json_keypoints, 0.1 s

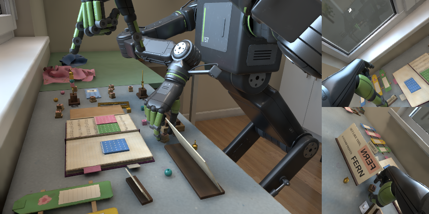R 335 182 24, 0 0 -100, 86 51 0, 19, tips 15 23 124, 15 70 125, 6 43 74, -10 40 66, -22 39 60. L 487 278 268, 0 0 -100, -100 0 0, 72, tips 15 12 123, 16 -105 124, 6 -43 74, -10 -40 66, -22 -39 60. Base. Camera 556 735 330, -33 -87 -36, -94 34 2
{"right": {"points": [334.4, 182.7, 144.0, 318.2, 172.4, 23.9, 351.7, 192.0, 24.0], "thumb": [14.7, 23.1, 124.2], "index": [15.0, 70.4, 125.2], "middle": [6.1, 43.3, 74.4], "ring": [-9.8, 40.2, 65.8], "little": [-21.7, 39.0, 59.5]}, "left": {"points": [487.1, 277.8, 387.6, 440.9, 277.6, 267.7, 532.7, 277.6, 267.5], "thumb": [15.2, 12.3, 123.0], "index": [15.6, -105.5, 123.8], "middle": [6.1, -43.5, 74.1], "ring": [-10.3, -40.2, 66.4], "little": [-21.6, -39.0, 59.9]}, "base": [0.0, 0.0, 0.000]}

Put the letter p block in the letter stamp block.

{"right": {"points": [334.6, 182.8, 138.8, 318.6, 172.6, 18.8, 351.8, 192.1, 18.9], "thumb": [14.7, 22.9, 124.5], "index": [14.5, 70.2, 125.2], "middle": [6.0, 43.3, 74.5], "ring": [-9.9, 40.2, 65.9], "little": [-21.5, 39.0, 59.6]}, "left": {"points": [487.1, 277.9, 387.6, 441.0, 277.7, 267.7, 532.7, 277.7, 267.5], "thumb": [15.1, 12.0, 123.1], "index": [15.8, -105.7, 124.2], "middle": [6.1, -43.4, 74.0], "ring": [-10.4, -40.3, 67.0], "little": [-21.3, -39.1, 59.8]}, "base": [0.0, -0.1, 0.000]}
